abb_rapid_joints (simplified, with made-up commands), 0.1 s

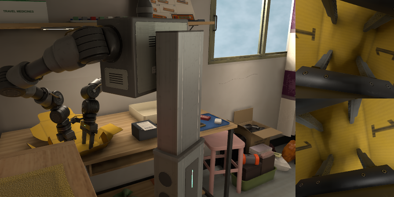R joints 67 -4 -113 76 -52 -17 87, 430 58 16, 3 19 -98, 99 -17 0, 70. L joints 70 24 -115 92 -49 -14 54, 440 148 16, -3 -17 -99, -99 17 0, 71. Torso joints 820. Base. Camera -579 758 593, 61 -74 -27, -78 -63 -3
T_ROB_R: MoveAbsJ [67.2,-3.8,-113.1,76.4,-52.3,-17.0,87.4], v10, fine, tool0;
T_ROB_R: g_MoveTo 69.8;
T_ROB_L: MoveAbsJ [70.0,23.9,-114.9,92.2,-48.9,-13.7,54.5], v10, fine, tool0;
T_ROB_L: g_MoveTo 71.4;
Set_torso [820.4];
Set_base [0.0,0.0,0.0];

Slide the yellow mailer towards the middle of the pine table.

T_ROB_R: MoveAbsJ [67.1,-2.3,-113.3,76.9,-50.7,-17.0,85.5], v60, fine, tool0;
T_ROB_R: g_MoveTo 70.1;
T_ROB_L: MoveAbsJ [69.8,22.8,-114.6,90.9,-49.1,-13.3,54.8], v60, fine, tool0;
T_ROB_L: g_MoveTo 71.6;
Set_torso [819.5];
